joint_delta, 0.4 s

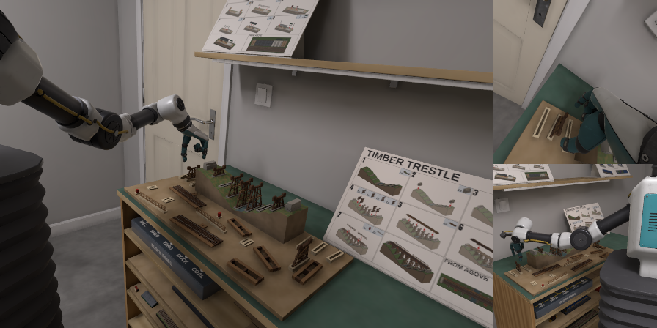R joints 51 -11 44 -31 -67 41, 689 -170 108, -1 -1 -100, 87 -50 0, 45, tips 15 5 124, 15 88 125, 6 44 74, -10 40 66, -21 39 59. Torso joints 410. Base. Camera -255 -702 462, 90 30 -32, 35 -93 9

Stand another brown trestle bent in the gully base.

R499500477494523515501t500499500i500500500m500500499r500500500l500500500 B500500500
